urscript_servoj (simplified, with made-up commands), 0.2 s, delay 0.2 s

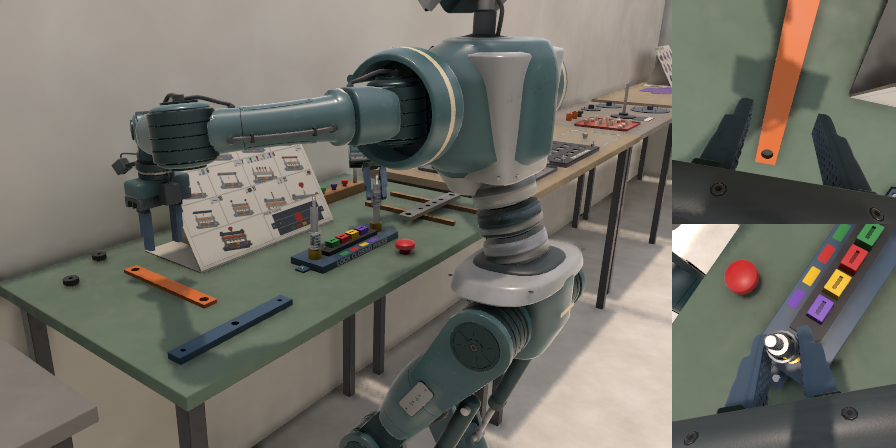R joints 95 47 -113 113 -57 62 -84, 323 -107 104, -41 41 -82, 70 71 0, 23. L joints 85 65 -94 94 -93 83 -150, 467 370 98, -1 0 -100, 0 -100 0, 50. Torso joints 385. Base. Camera -470 994 502, 60 -73 -33, -77 -64 0
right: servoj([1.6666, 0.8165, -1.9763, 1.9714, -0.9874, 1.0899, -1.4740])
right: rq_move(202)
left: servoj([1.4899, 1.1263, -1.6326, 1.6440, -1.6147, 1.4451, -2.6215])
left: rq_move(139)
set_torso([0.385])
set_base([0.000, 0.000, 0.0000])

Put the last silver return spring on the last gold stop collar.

right: servoj([1.6006, 0.7843, -2.0263, 1.9281, -1.0313, 1.0184, -1.5173])
right: rq_move(255)
left: servoj([1.4872, 1.1255, -1.6339, 1.6424, -1.6158, 1.4415, -2.6221])
set_torso([0.386])
